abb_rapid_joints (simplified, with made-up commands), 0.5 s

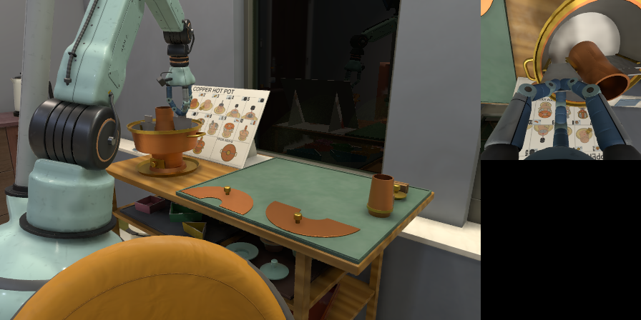R joints -47 18 89 -7 58 -35, 362 394 211, 6 12 -99, 8 99 13, 0, tips 0 -8 146, 6 2 146, -9 5 147. Torso joints 145. Base. Camera -163 -704 389, 55 79 -28, 82 -57 -1
MoveAbsJ [-47.4,18.0,88.7,-7.2,58.1,-35.3], v10, fine, tool0;
g_MoveTo 0.4;
Set_thumb [0.0,-7.9,145.7];
Set_index [6.3,2.1,146.0];
Set_middle [-8.7,5.1,147.0];
Set_torso [144.8];
Set_base [0.0,0.0,0.0];

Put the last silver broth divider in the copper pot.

MoveAbsJ [-46.9,19.5,91.2,-7.4,54.0,-35.3], v60, fine, tool0;
g_MoveTo 0.0;
Set_thumb [-0.5,1.0,140.9];
Set_index [-6.9,-4.2,138.0];
Set_middle [6.0,-3.2,138.0];
Set_base [-0.1,0.1,0.0];
